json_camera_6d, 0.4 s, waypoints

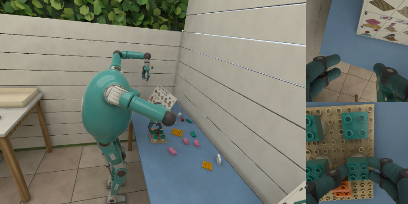R 11 246 1319, -11 90 43, -98 -2 -20, 26, tips 0 -20 145, 12 22 146, -12 22 146. L -79 -247 1681, -10 90 42, 52 41 -75, 50, tips 0 34 145, 12 -33 146, -12 -33 146. Base. Camera 827, 9 -90 -42
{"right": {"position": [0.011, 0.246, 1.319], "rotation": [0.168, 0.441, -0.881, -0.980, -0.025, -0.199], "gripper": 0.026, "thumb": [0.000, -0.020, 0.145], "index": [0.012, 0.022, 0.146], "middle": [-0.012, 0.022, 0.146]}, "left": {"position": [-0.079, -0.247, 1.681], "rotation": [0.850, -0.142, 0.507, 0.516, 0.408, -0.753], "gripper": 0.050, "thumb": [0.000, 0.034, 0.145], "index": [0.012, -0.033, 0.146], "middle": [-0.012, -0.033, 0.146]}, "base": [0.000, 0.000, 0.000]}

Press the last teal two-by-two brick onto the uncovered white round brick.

{"right": {"position": [0.011, 0.246, 1.319], "rotation": [0.168, 0.444, -0.880, -0.980, -0.022, -0.199], "gripper": 0.033, "thumb": [0.000, -0.025, 0.145], "index": [0.012, 0.026, 0.146], "middle": [-0.012, 0.026, 0.146]}, "left": {"position": [-0.079, -0.248, 1.680], "rotation": [0.851, -0.144, 0.505, 0.516, 0.407, -0.753], "gripper": 0.050, "thumb": [0.000, 0.034, 0.145], "index": [0.012, -0.033, 0.146], "middle": [-0.012, -0.033, 0.146]}, "base": [0.000, 0.000, 0.000]}
